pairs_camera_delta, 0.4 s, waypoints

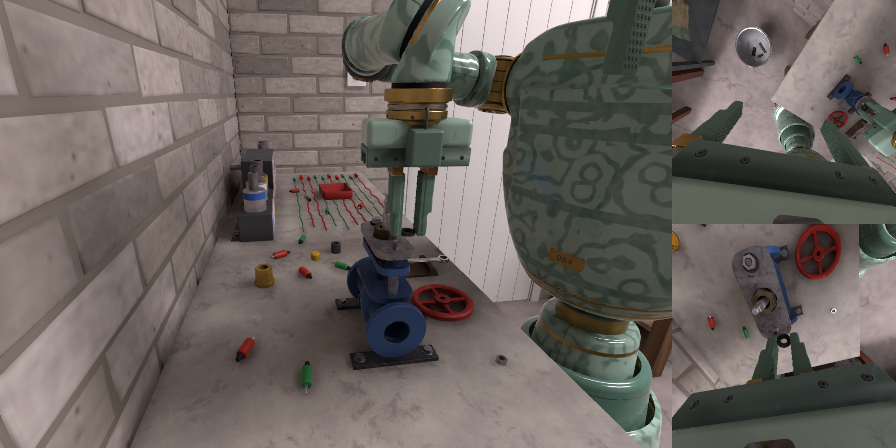R 86 0 418, 0 94 35, 100 -3 8, 18. L 198 -82 156, 0 94 35, -48 -31 82, 110. Base. Camera 334, 0 -94 -35

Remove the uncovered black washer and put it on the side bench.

R: position x=+68 y=+29 z=-41 rotation rx=-0.2 ry=+35.2 rz=+13.7 grip=-9 | L: position x=+0 y=+0 z=+0 | base forward=+0 left=+0 turn_left=+0.0
